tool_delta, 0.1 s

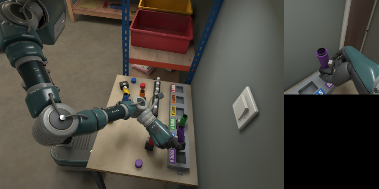R 187 664 324, 68 72 -12, 26 -40 -88, 27, tips 16 18 124, 17 75 126, 6 45 63, -10 43 56, -22 42 51. Base. Camera 786, 5 75 66, 100 -7 0

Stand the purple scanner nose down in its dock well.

R495505515501498519484t502529492i502471492m500500500r500499500l500500500
